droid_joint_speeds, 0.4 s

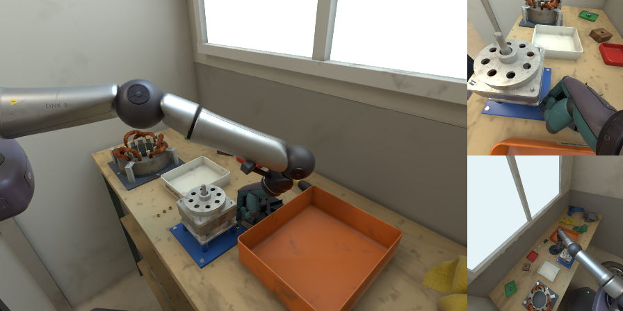R joints 22 94 -43 27 -121 -100 71, 529 -253 849, -50 -8 -86, 21 95 -21, 0, tips 21 44 80, 17 47 124, 6 44 75, -10 41 66, -22 39 59. Torso joints 798. Base. Camera 221 -652 1360, 51 69 -51, 78 -62 -5

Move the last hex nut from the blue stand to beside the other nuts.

[0.00, 0.02, 0.00, -0.03, -0.01, -0.02, -0.01, 1.00, 0.000, 0.000, 0.000, 0.000, 0.000, 0.000, 0.000, 0.000, 0.000, 0.000, 0.000, 0.000, 0.000, 0.000, 0.000, 0.000, 0.000, 0.000, 0.000]
